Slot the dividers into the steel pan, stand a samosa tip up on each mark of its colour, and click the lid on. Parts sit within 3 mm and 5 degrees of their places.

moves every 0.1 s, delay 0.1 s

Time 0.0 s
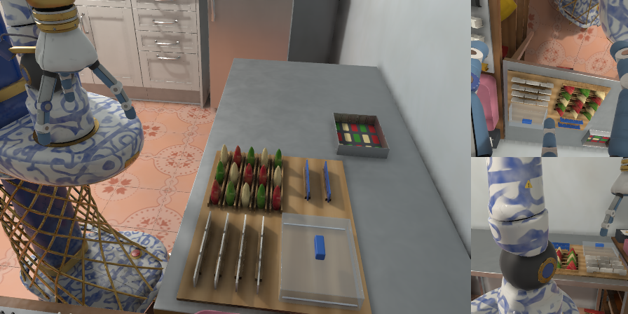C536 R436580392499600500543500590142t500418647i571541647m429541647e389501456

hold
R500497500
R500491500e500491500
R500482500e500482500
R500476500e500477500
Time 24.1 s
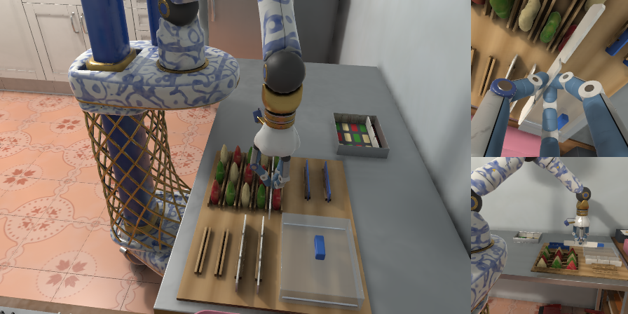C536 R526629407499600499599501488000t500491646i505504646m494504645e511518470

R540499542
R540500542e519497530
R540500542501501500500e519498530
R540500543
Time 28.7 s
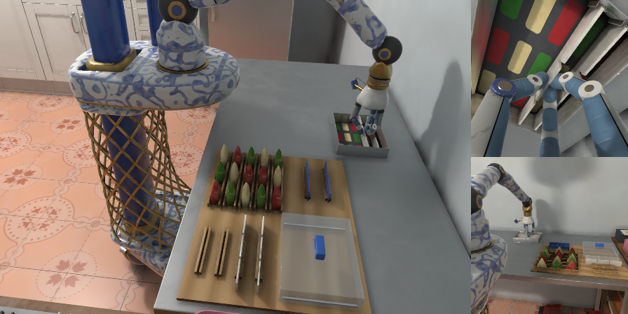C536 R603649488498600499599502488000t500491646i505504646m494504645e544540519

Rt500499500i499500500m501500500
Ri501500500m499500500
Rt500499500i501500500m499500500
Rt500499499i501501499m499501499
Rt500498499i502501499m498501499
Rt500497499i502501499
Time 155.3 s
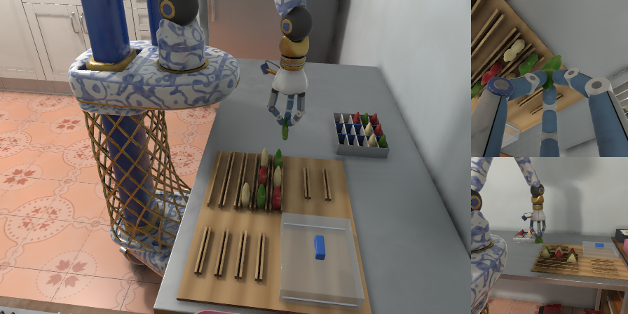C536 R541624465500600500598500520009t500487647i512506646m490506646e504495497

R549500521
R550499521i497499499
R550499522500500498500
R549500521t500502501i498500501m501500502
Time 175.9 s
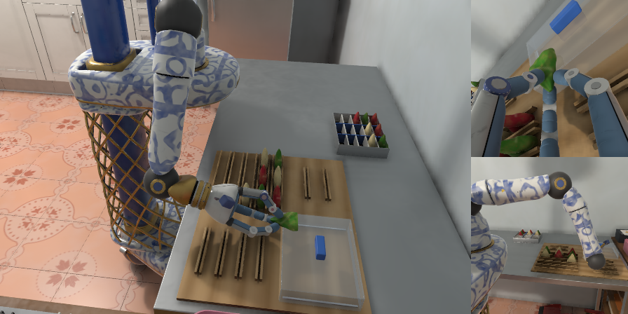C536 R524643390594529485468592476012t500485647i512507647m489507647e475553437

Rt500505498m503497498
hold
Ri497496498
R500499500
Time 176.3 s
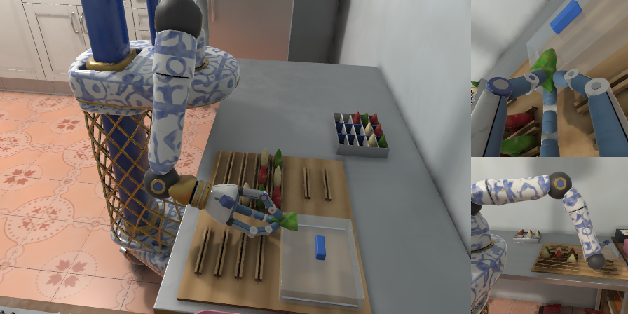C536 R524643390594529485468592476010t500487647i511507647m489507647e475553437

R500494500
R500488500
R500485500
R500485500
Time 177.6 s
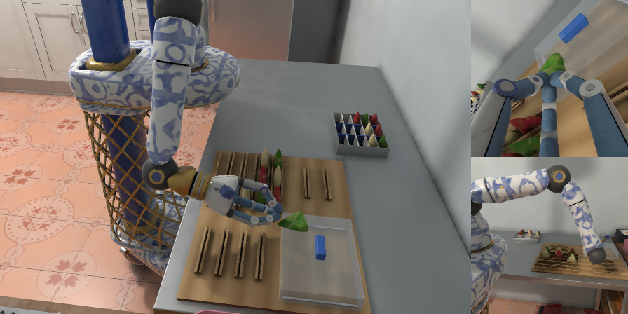C536 R524637390594529485468592476001t500492647i507504647m492504647e475548439

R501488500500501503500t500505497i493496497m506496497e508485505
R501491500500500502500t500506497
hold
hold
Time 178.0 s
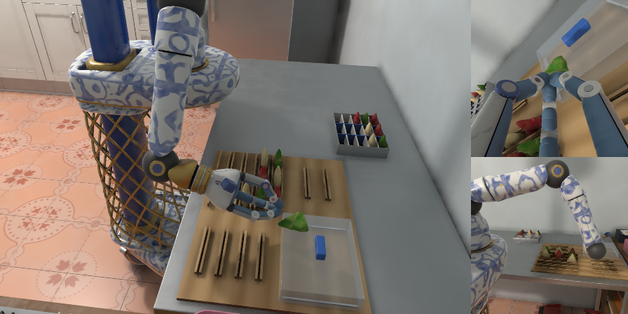C536 R525633390594532485465591477000t500493647i506504647m493504647e477543440

R501499500501500504500t500504498i495497497m505497497
R504498500501500509500t500495499i503501499m497502499
R506497500502500514500t500482500i516509500m484509500
R507497500503500517500t500478500i519511499m480511499
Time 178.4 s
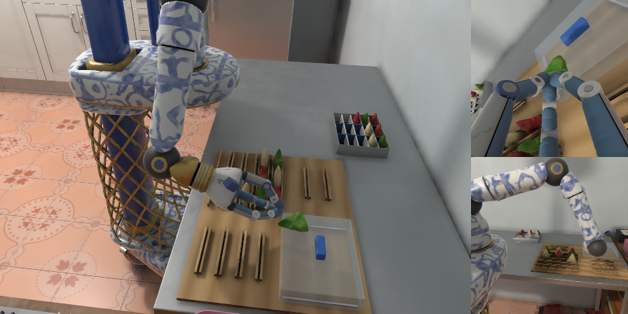C536 R525633389591538485460589477000t500492647i507504647m493504647e479541441

R508496500503500518500t500478500i520512500m480511500
R508496500503500519500
R508496500503500519500
R508496500503500519500
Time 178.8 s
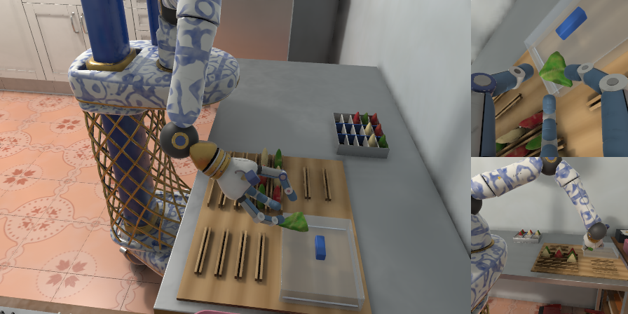C536 R528633389579560487439577481046t500468647i526516647m473515646e488531447

R508497499503500519500
R508497499503500519500i501500500
R508497499502501518500
R508497500502501518500
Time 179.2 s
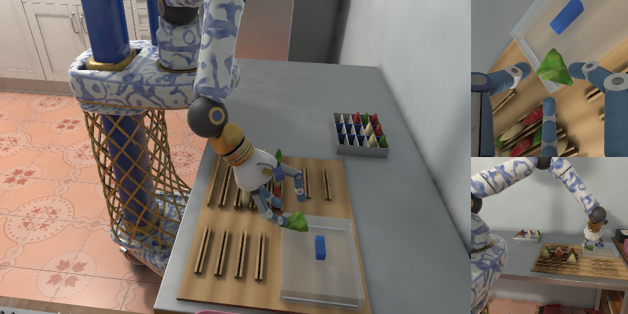C536 R530632389560579491420558484052t500466647i529517647m470517646e498526454

R508496500503500519500
R509497499503500519500
R509498499503500519500
R508498500503500518500
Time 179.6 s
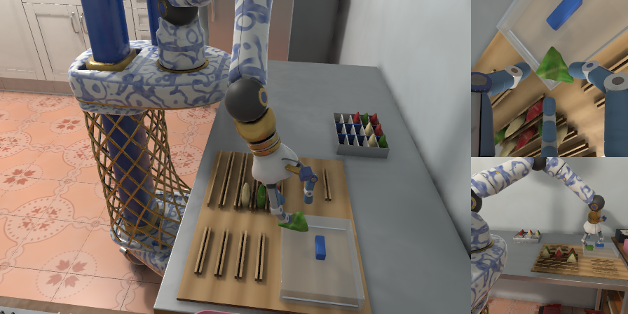C536 R533631389537593494408536486052t500466647i529517647m470517646e510528460

R508498500503500518500
R508498500502500518500
R507499500502500516500
R505499500501501512500
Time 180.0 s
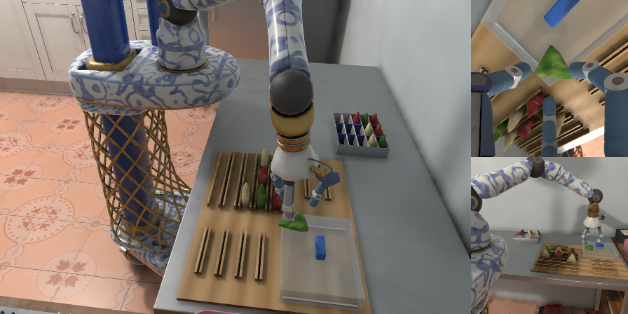C536 R535630389511599498401511487052t500466647i529517647m470517646e519535464

R503499500501501507500
hold
hold
hold
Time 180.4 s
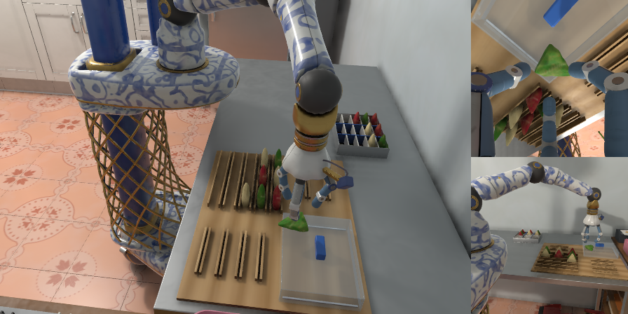C536 R536630389499600500401499488052t500466647i529517647m470517646e522540464

R499506499500500499500
R499512498
R499518497
R499519497
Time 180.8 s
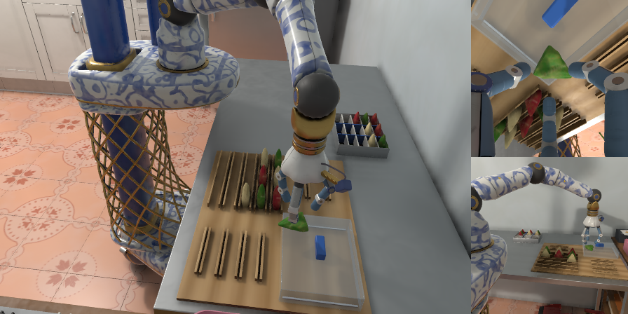C536 R536633388500600500401500488052t500466647i529517647m470517646e522542464

R499518498
R500514499
R500508500
hold
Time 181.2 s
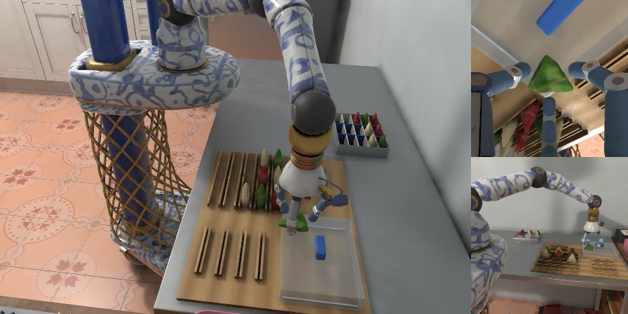C536 R536640388500600500401500488052t500466647i529517647m470517646e522546462

hold
Rt500503500i497498500m502499500
Rt500506500i495497500m504498500
hold
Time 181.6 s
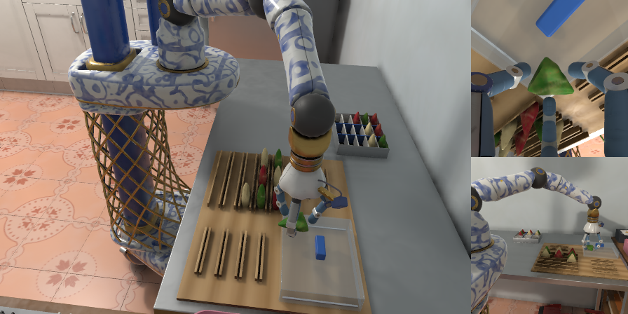C536 R536641387500600500401500488050t500468647i528516647m471516646e522547462

Rt500504500i496498500m504498500
Rt500502499i498499499m502499499
Rt500505499i494497498m505497499
Rt500501500i499499500m501500500
R498500501500503499500t500503499i496497499m504498499
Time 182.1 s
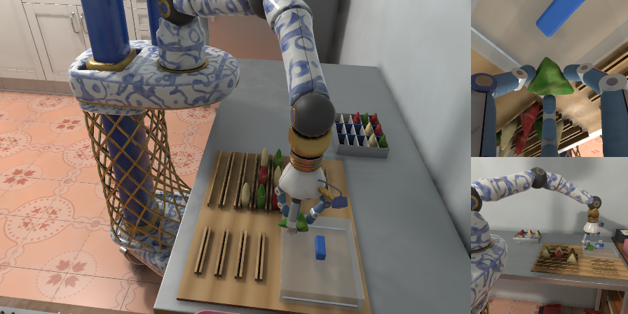C536 R536640387500600500401500488038t500473646i523513646m475514646e522547462

R495500501500507499500t500498501i502501501m500500501e503500503
R492500501500512500500e503500503
R491500501500515500500
R491500501500513500500t500499500
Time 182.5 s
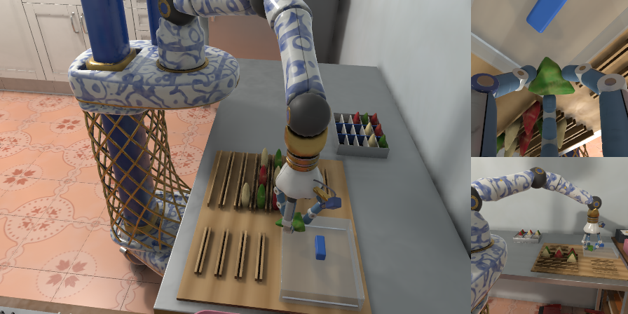C536 R534641388501600500400501498037t500473647i523513646m477513646e522546462

R493499501500510500500t500498500i502501500m498501500
Rt500494500i505503500m495503500
R498500500
R499500500
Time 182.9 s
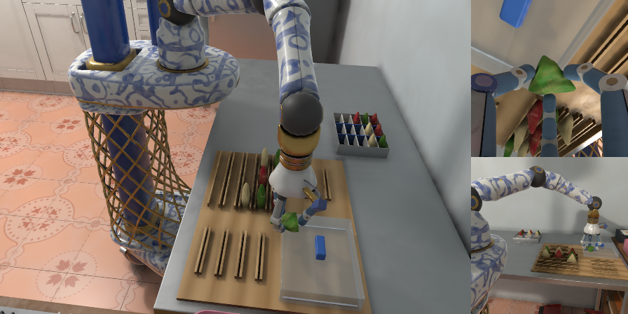C536 R531640388501600500401501512042t500471647i525514647m475514647e522545463

hold
hold
R500498500
R500491500
R499484500500500499500
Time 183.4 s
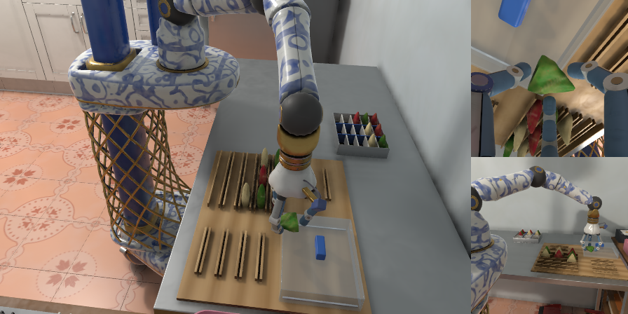C536 R531640388501600500401501512050t500467647i528516647m472516647e522545463

R495483501498499493500
R491486501496497486500
R488491501495496483500
R487497501495496482500t500504500i497499500m503498500
